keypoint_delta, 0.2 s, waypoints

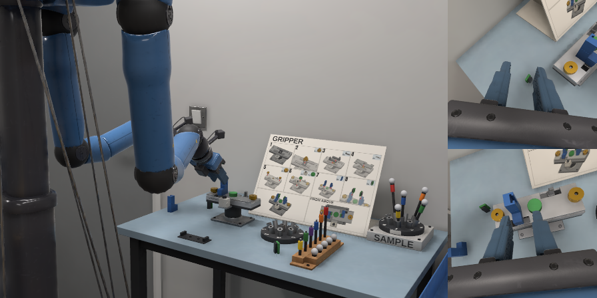R -9 396 1620, 40 70 60, 79 6 -60, 30. L -82 373 1764, 71 65 27, 9 30 -95, 34. Base. Camera 549, 0 18 98, 100 -1 0

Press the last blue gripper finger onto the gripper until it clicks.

R525489459515501494494518476 L489500488485513519510485505 B500500500
